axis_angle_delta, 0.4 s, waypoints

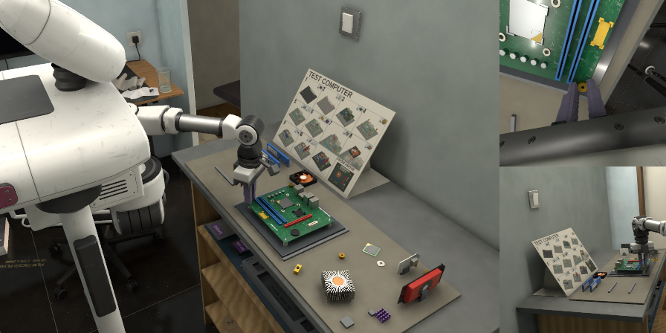R 588 104 58, 0 1 -100, -84 -55 0, 14. Base. Camera 84 -765 827, 42 72 -55, 86 -50 0

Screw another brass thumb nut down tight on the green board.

position: 0.0 0.0 0.0; rotation: 0.00 0.01 -1.00 48.7; gripper: 0.0
base: 0.0 0.0 0.0
